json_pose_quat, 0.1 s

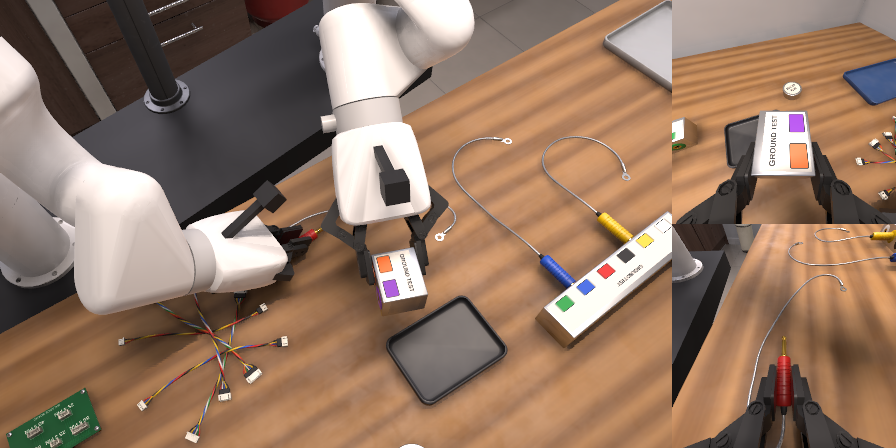R 356 -42 27, 5 80 -60, 100 -7 0, 15. L 505 6 127, 71 -41 -57, -50 -87 0, 51. Camera 686 -203 659, -42 31 -85, 65 76 -4
{"right": {"position": [0.356, -0.042, 0.027], "rotation": [0.307, -0.652, -0.610, -0.328], "gripper": 0.015}, "left": {"position": [0.505, 0.006, 0.127], "rotation": [0.119, 0.856, -0.228, 0.448], "gripper": 0.051}}

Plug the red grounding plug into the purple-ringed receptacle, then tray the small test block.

{"right": {"position": [0.357, -0.043, 0.036], "rotation": [0.305, -0.661, -0.601, -0.330], "gripper": 0.000}, "left": {"position": [0.505, 0.007, 0.127], "rotation": [0.119, 0.855, -0.228, 0.449], "gripper": 0.041}}
